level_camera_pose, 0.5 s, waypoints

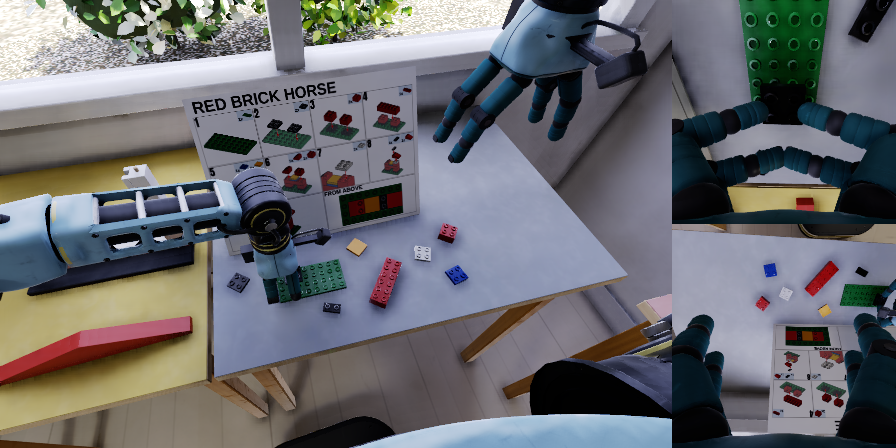R 193 238 315, 0 100 0, -96 0 -29, 112, tips 19 -66 131, 19 66 131, -19 66 131, -19 -66 131. L -98 538 275, 0 100 1, 24 1 -97, 20, tips 19 17 109, 19 -19 110, -19 -6 103, -19 6 103. Base. Head -17 53. Camera 570, 0 80 60, 100 0 0
R548560329500600500404500471112t500500500i500500500m500500500r500500500 L476634319500600501524501403020t500500500i500500500m500500500r500500500 B500500500 E500500

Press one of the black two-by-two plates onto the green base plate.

L475640319499600504524504403005t500488491i500520485m500504497r500496497
